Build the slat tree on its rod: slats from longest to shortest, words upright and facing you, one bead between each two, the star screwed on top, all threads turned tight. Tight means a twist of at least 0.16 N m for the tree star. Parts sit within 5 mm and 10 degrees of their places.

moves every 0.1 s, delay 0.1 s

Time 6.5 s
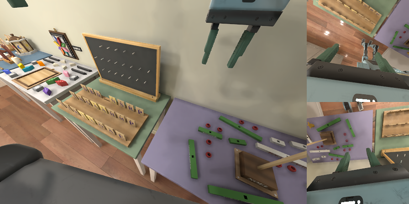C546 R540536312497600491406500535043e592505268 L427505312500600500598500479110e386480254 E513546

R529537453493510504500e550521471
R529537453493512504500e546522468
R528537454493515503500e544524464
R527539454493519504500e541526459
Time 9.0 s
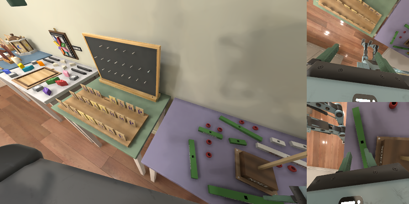C546 R594625246454588509519500598038e632550170 L427505312500600500598500479110e386480254 E513546

E469499
E438499
E406498
E378498
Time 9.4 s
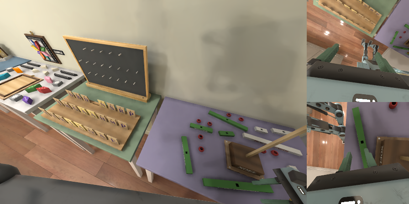C546 R590625261453588501503500600038e640550192 L415505300500600500600500495110e384480236 E503546

E359498
E349497
E350497
E362497
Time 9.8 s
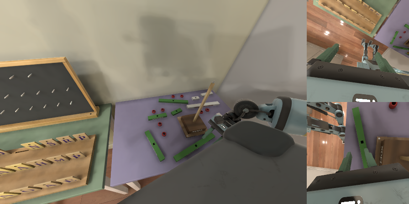C546 R556626308461588474446500584038e637550280 L391505240500600500585500552110e401480170 E469545

E383498
E413499
E447499
hold
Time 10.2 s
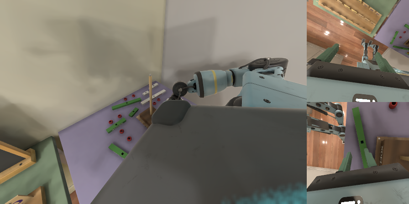C545 R513626327478588459412500548038e597550340 L399505189500600500550500586110e441480132 E441545

hold
hold
hold
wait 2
R495504504
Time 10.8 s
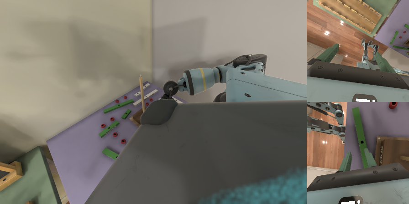C545 R507626328480588458410500543038e590550345 L401505183500600500545500589110e447480129 E437545

R490507508
R491510508
R494513506
R497516503
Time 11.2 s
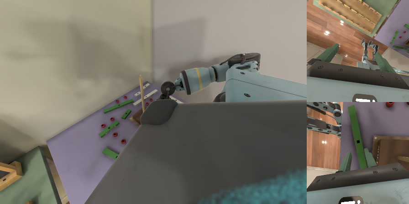C545 R504628330480588458410500543038e586550348 L401505183500600500545500589110e447480129 E437545

R499517500
R500516500
R500513500
R501509500
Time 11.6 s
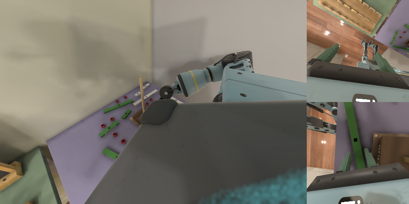C545 R503636331480588457410500543038e582550351 L401505183500600500545500589110e447480129 E437545

R500505500
hold
R500500500500500500474
R500500500
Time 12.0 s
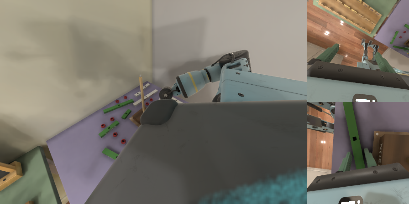C545 R504638331480588458410500543038e581550352 L401505183500600500545500589110e447480129 E437545

hold
hold
R500498500
R502488499
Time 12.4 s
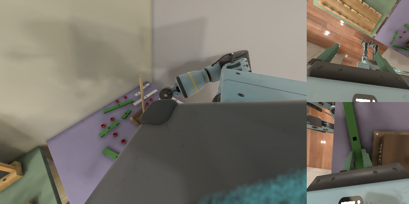C545 R504638331480588458410500543024e581550352 L401505183500600500545500589110e447480129 E437545

R504475497
R506460497
R507448499
R507443504499500500500
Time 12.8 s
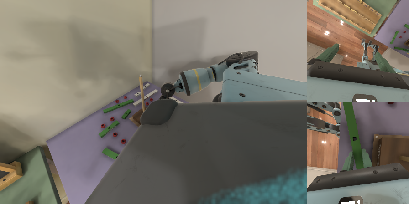C545 R505628330480588458410500543024e587549348 L401505183500600500545500589110e447480129 E437545

R507442508498501501500
R506441511498503501500e514504487
R506441512498505500500e508505491
R506442510499509500500e506504493 Le500499499
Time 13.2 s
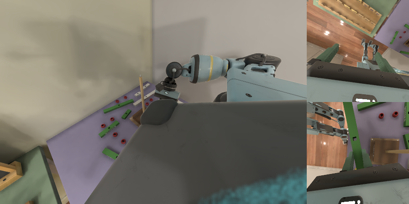C545 R508603333478588457411500546024e595550341 L401505183500600500545500589110e447480129 E437545

R505442507500512499500e504502495 Le500501500
R500441505500512499500e496500504 Le500502501
R492442505500511499500e485497514
R482446506500508500500
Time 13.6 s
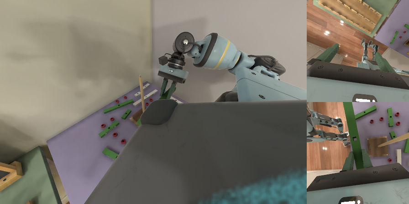C545 R510577337472588461419500559024e597551340 L401505183500600500545500589110e447481129 E437545

R475451508500505500500
R472463513500503500500
R472477518500502500500
R477492523
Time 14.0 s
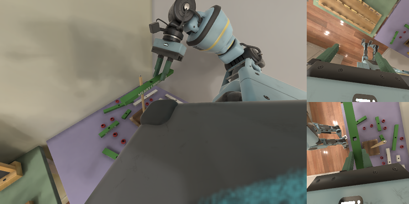C545 R500556341469588464425500566024e584546350 L401505183500600500545500589110e447480129 E437545

R483502525
R489507521
R493506513
R497504506
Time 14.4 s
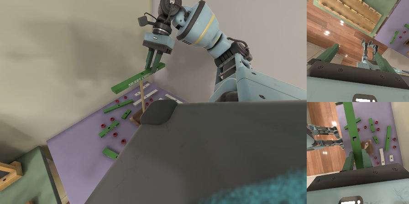C545 R493556350469588464425501567024e576544355 L401505183500600500545500589110e447480129 E437545

hold
hold
hold
hold
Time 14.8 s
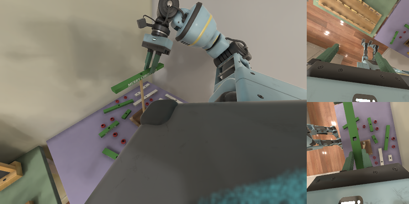C545 R492557352469588465426500567024e576544355 L401505183500600500545500589110e447480129 E437545

R499499502
R498499505
R498499506500501500500
R498500505
R498500505
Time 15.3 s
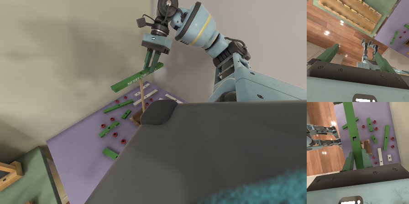C545 R491557354469588465426500567024e575543356 L401505183500600500545500589110e447480129 E437545

R498500505
R498499505
R498499505
R498500505
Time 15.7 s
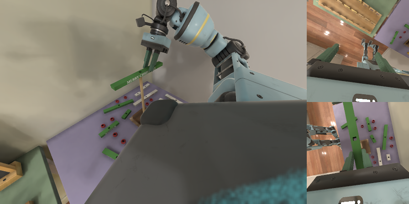C545 R490556356469588465426500567024e574543356 L401505183500600500545500589110e447480129 E437545

R498501505
R499502504
R499503503
R500505502
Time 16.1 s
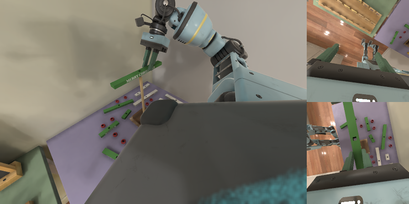C545 R490557358469588465426500567024e573543357 L401505183500600500545500589110e447480129 E437545

R500506500
R500505500501500501500
R500505500
R500505500500500500500
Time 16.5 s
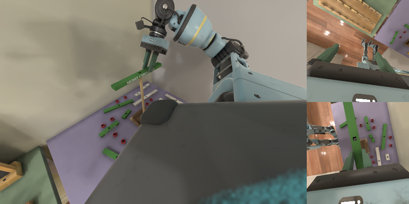C545 R490559358468588466426500567024e573543356 L401505183500600500545500589110e447480129 E437545

R500505500
R500506500
R500506500
R500505500
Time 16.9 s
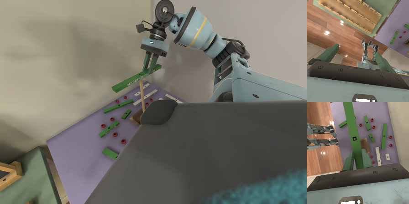C545 R490562358468588466426500567024e574544356 L401505183500600500545500589110e447480129 E437545

R500505500
hold
hold
hold
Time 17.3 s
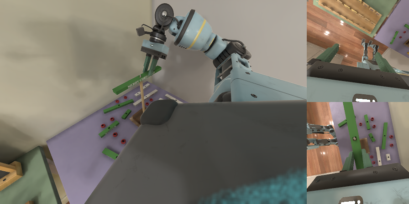C545 R490564358468589466426500567024e575544355 L401505183500600500545500589110e447480129 E437545

R500508499
R500517499
R500528500
R500537500
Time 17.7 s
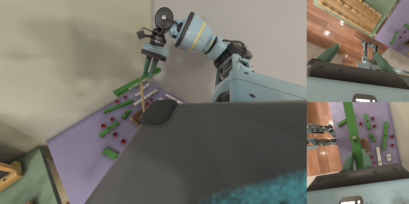C545 R490567358468589466426499567024e576544355 L401505183500600500545500589110e447480129 E437545

R500545500e508504496
R500551500501500499500e506504497
R500553500e504503499
R500553500e503503500
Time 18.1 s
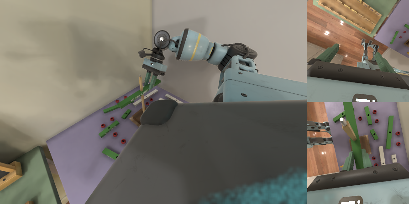C545 R490586358469589466426500567024e580545353 L401505183500600500545500589110e447480129 E437545

R500550500
R500547500
R500541500501500500500
R500537500
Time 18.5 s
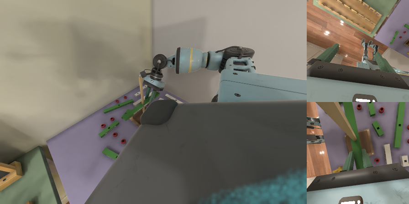C545 R490609358470589466426500567024e579546353 L401505183500600500545500589110e447480129 E437545

R500531500
R500526500
R500521500
R500517500501500499500
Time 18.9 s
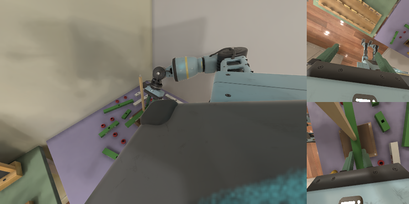C545 R490623358470589467426499567024e576547355 L401505183500600500545500589110e447480129 E437545

R500511500
R500506500
hold
hold
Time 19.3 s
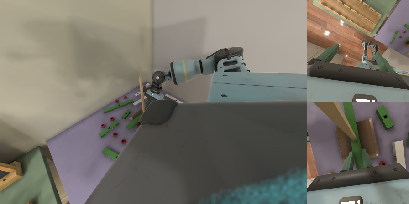C545 R490628358470590467426499567024e574548356 L401505183500600500545500589110e447480129 E437545

hold
R500502500501501499514
hold
hold
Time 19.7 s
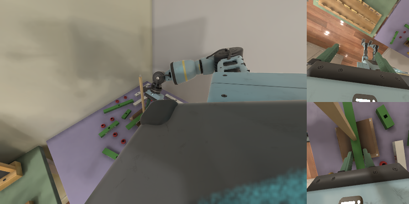C545 R490628358470590468426499567038e574548356 L401505183500600500545500589110e447480129 E437545

hold
R504494504500500500500
R511485511
R515479519499500501500
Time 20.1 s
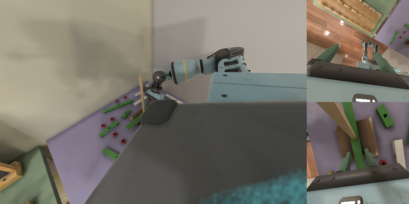C545 R491627359470590468426500567038e575548356 L401505183500600500545500589110e447480129 E437545

R516476523
R511479523497501502500
R503486519495502504500
R493494518493503507500
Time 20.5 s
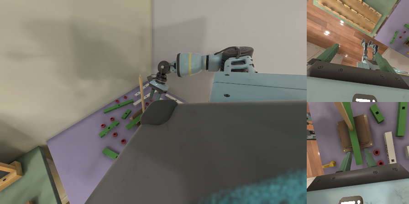C545 R497618369467588465427500568038e579546353 L401505183500600500545500589110e447480129 E437545

R483500519490504511500
R478503520488505512500
R479504520490505510500
R483509517493503507500
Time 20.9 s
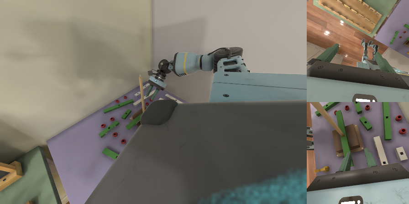C545 R490617377452576455431500573038e573548356 L401505183500600500545500589110e447480129 E437545

R488518512496502505500
R493522507
R497520503500501501500
R499513501
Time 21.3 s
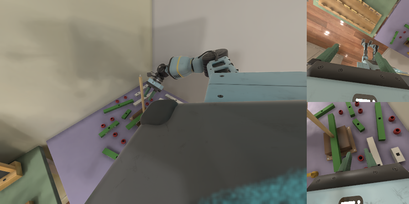C545 R485625382447570453433500574038e564551360 L401505183500600500545500589110e447480129 E437545

hold
hold
hold
R500507499
R499515499
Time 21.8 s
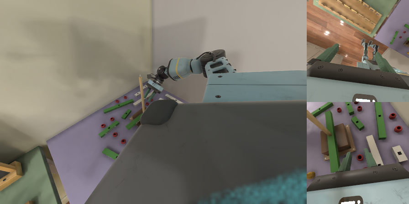C545 R485627382446570453434499575038e563552360 L401505183500600500545500589110e447480129 E437545

R499519499e488502504
R499518500e489503503
R499515501500500500500
R501514500
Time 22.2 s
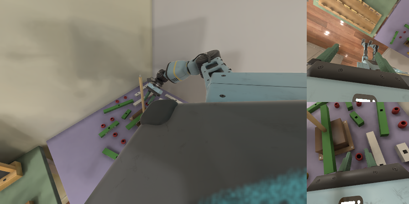C545 R485634382446570453434499575038e559553361 L401505183500600500545500589110e447480129 E437545

R500508500
R501505500
hold
R500500500500500500474
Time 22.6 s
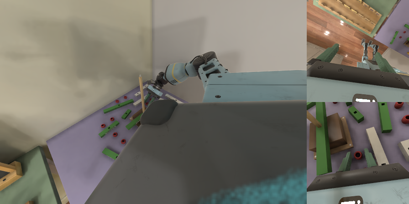C545 R485638382447570453433500575038e557555362 L401505183500600500545500589110e447480129 E437545

hold
hold
hold
R500498500
